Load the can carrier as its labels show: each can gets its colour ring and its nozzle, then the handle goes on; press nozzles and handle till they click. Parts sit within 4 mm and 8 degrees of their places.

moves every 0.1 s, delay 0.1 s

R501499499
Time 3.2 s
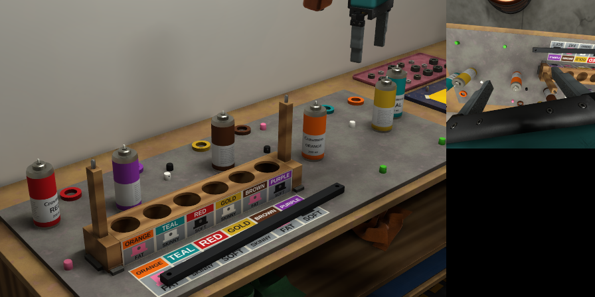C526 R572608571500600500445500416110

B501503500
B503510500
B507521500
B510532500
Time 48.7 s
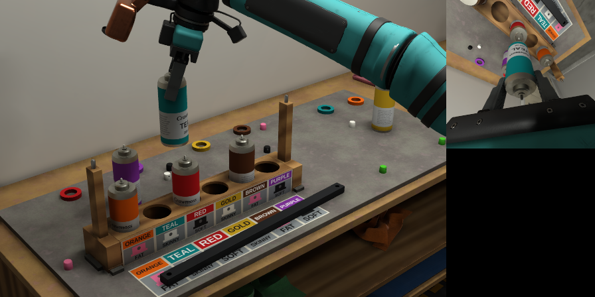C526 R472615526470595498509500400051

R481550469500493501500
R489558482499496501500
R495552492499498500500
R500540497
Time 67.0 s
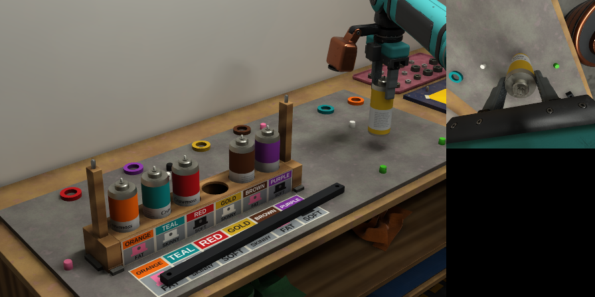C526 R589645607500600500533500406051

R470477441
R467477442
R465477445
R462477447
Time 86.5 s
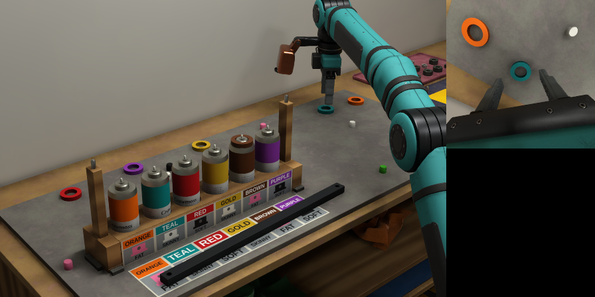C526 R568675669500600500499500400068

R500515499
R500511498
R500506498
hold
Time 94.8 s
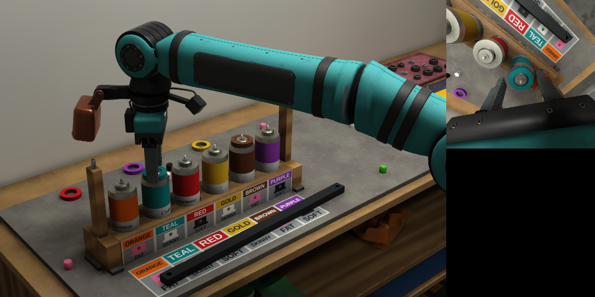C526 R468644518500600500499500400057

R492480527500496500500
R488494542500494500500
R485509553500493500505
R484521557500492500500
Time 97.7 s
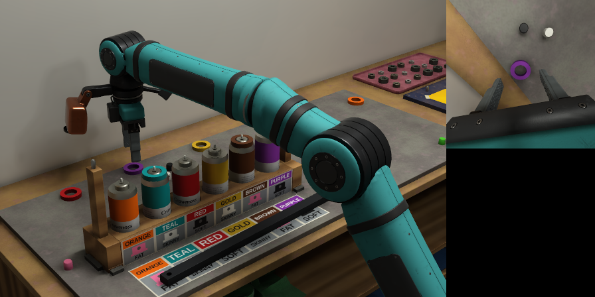C526 R447671585500600500533500405069

R501519499
R501524499
R500520499
R500515499
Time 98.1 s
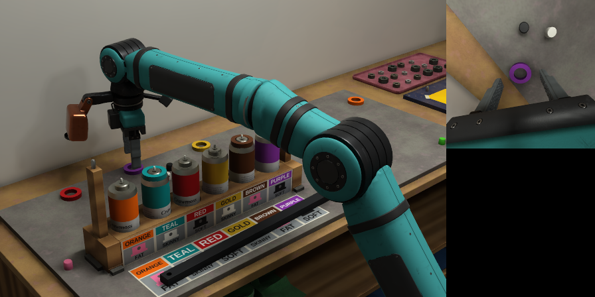C526 R448677585500600500533500405069

R500511499
R501507499
hold
hold
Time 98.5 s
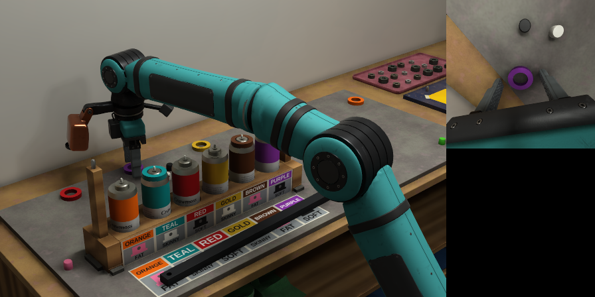C526 R447681585500600500533500405069

R500499499500500501460
R500499499500500500460
R500498499500500500460
R501498499500500500460
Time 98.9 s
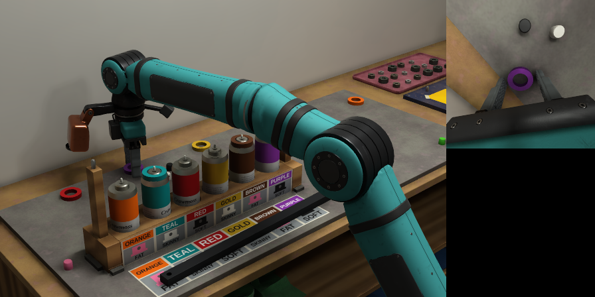C526 R447681585500600500533500405044

R501498499500500500490
R501499499500500500490
R500499499500500500490
hold
hold
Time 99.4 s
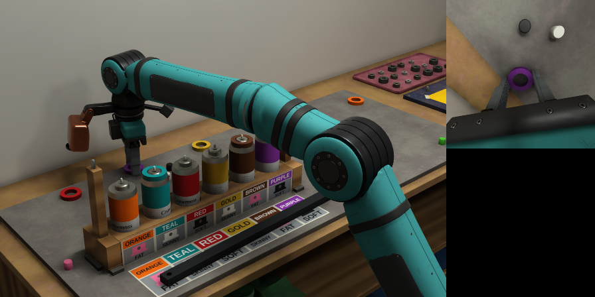C526 R447681585500600500533500405043

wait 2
R501488499
R501476499
R503459498
R506446497
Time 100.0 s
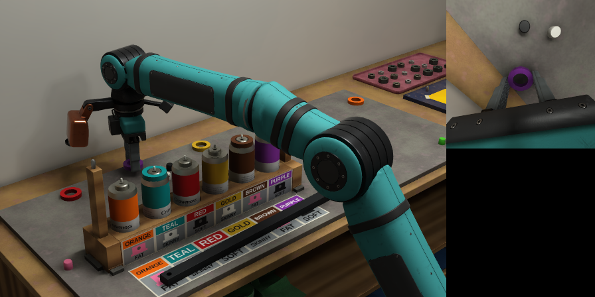C526 R448675585500600500533500406043

R516441494
R527441491
R540449487
R550457484
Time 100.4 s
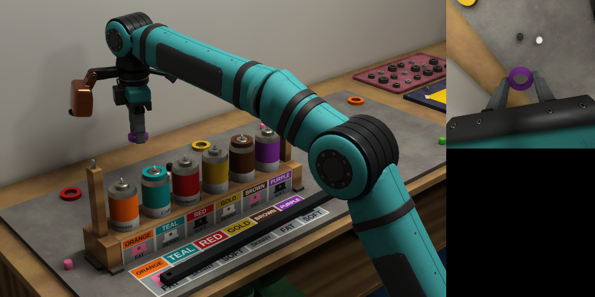C526 R455656583500600500533500406043

R557467482
R560474481
R562479480
R563483480
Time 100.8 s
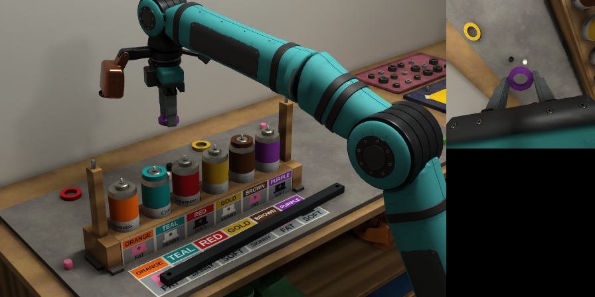C526 R475647577500600500533500406043

R564484479
R564485480
R564485480
R564486480
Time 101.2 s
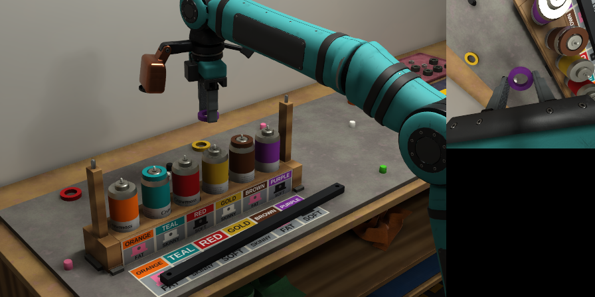C526 R496642570500600500533500406043

R563487479
R560489480
R549494483
R536499488
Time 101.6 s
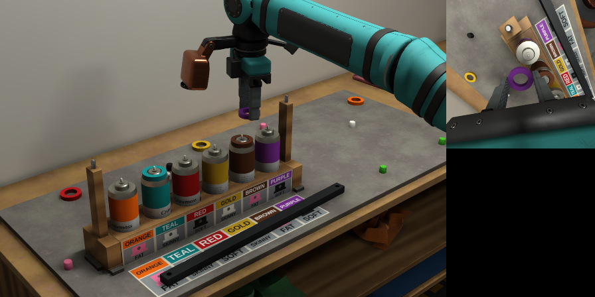C526 R517638564500600500533500406043

R520502493
R509501496
R503499498
hold
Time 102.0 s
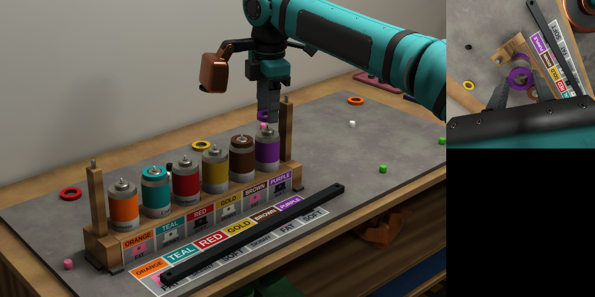C526 R522639562500600500533500405043

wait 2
R500507499
R500515499
R500520499
R501518498
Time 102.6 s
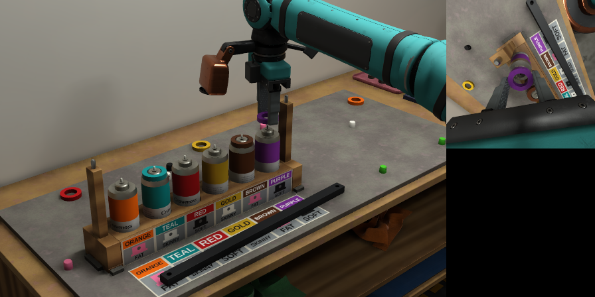C526 R522643562500600500533500405043

R501514498
R501511499
R500507499
hold
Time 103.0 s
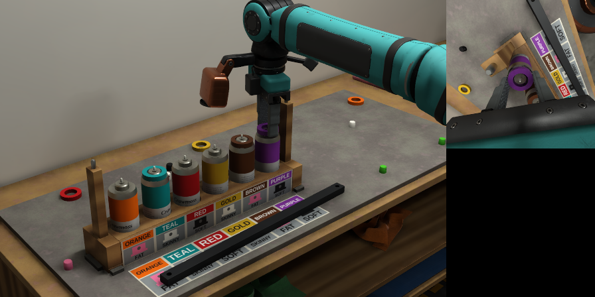C526 R522647562500600500533500405043

hold
hold
R501499499500500500513
hold
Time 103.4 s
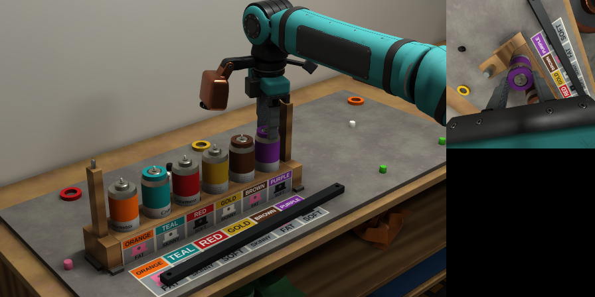C526 R522648562500600500533500406049

hold
hold
R500497499
R500488499
R501475499
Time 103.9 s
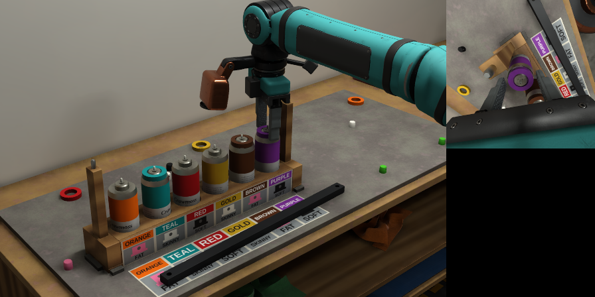C526 R522647562500600500533500405056

R502457502
R505444507
R511443517500501501500
R518451528500503501500
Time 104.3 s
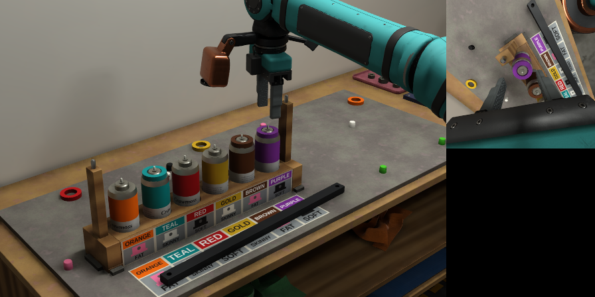C526 R523631565500600500533500405056

R526469542500504502500
R531486553499505502500
R534503558499505502500
R534514559499505502503
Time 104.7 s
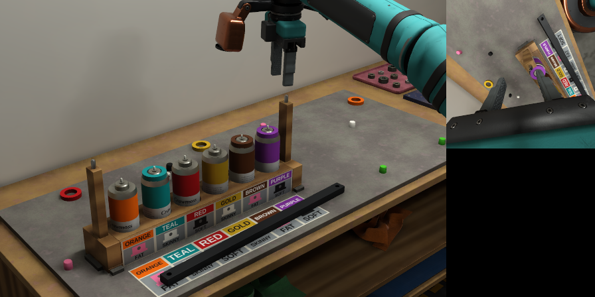C526 R532624581497600499528500404056

R534521557500505502500
R534524556500505502503
R534525556500505502500
R533525557500505502500
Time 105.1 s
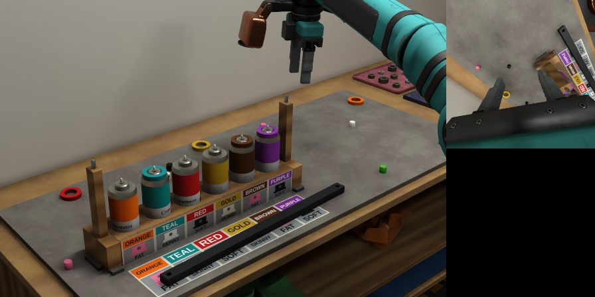C526 R544632601494600498522499402062

R533525557500504502500
R533525556500504502505
R533525556501504502500
R533525556501505502500
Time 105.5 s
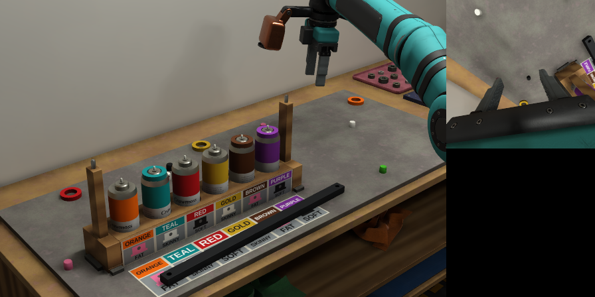C526 R555641621491600498517499401067

R533525556500505502500
R533525556500505502500
R533525556500505502500
R533525556501505502500
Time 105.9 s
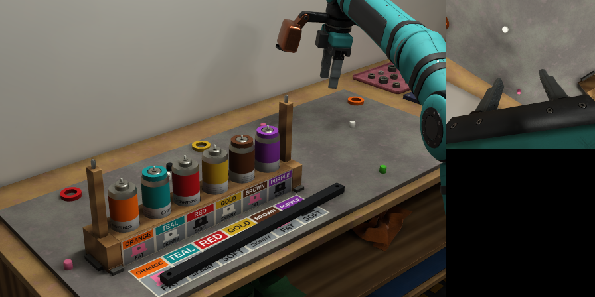C526 R566650641489599498511500401067

R534525556501505502500
R533525556500505502500
R533525557500505502500
R533525557500505502500
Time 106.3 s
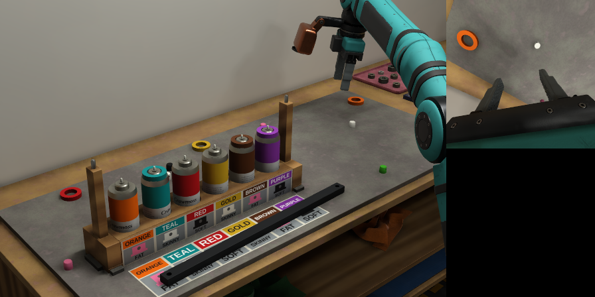C526 R577659660486599499505500400067

R533525556501504502500
R532524553501504502500
R526520543500504502500
R520515532
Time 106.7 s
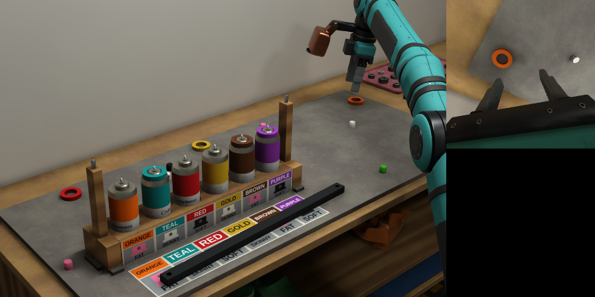C526 R588668679483599500500500400067

R511507517
hold
hold
hold
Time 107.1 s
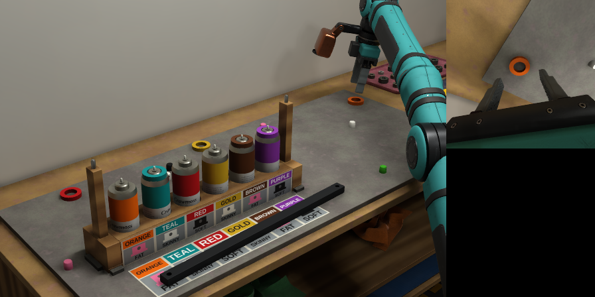C526 R591670684483598500499500400067

hold
hold
R501510499
R501520499
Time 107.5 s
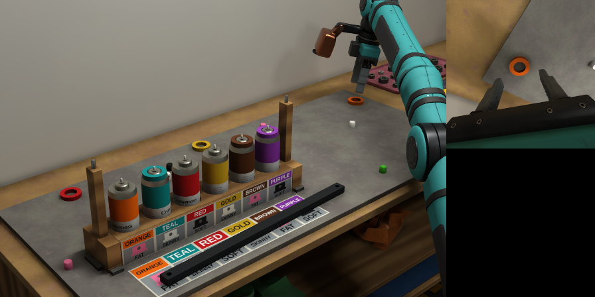C526 R591671684483599500499500400067

R501524499
R500520498
R500514498
R500512498
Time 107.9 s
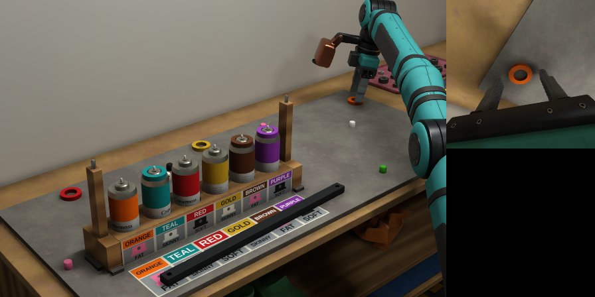C526 R591679684483599500499499400067

hold
hold
hold
R500498499501500500460
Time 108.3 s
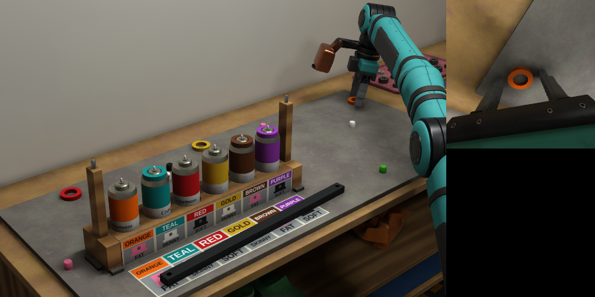C526 R591681684483599500499500400067

R500499499501500500460
R500498499500500500460
R501498498500500500490
R501498498500500500490
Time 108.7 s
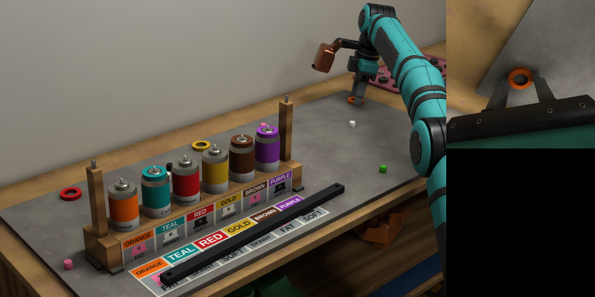C526 R591681684483599500499500400044

R501498498500500500490
hold
hold
hold
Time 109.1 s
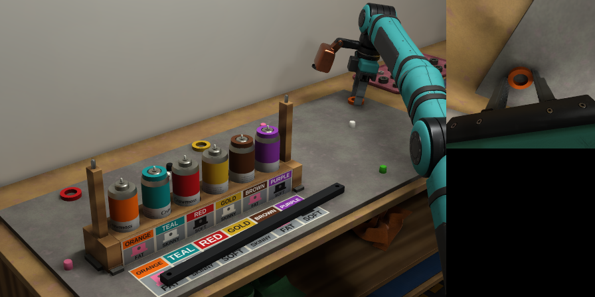C526 R591681684483599500499500400044

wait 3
R499488497
R496478493
R487468481
R476465468
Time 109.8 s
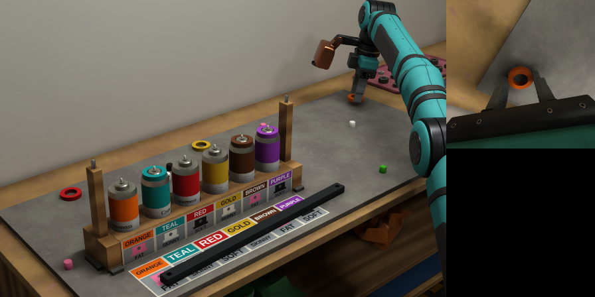C526 R590676682483599500499500400044

R467467456
R461473449
R460479446
R459482444
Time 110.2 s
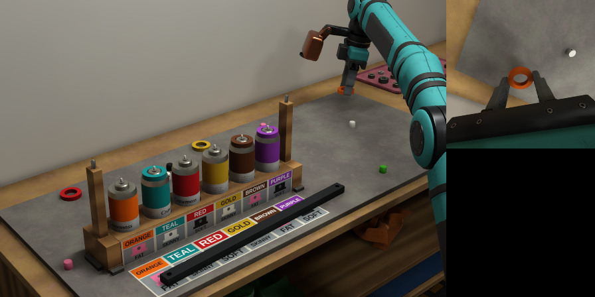C526 R577667667483599500499500400044

R459484444
R458485444
R459485444
R458485444
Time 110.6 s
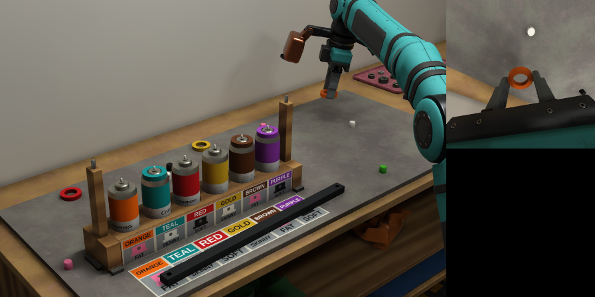C526 R563662648483599500499500400044

R458485444
R458486444
R458486444500500501500
R459486444
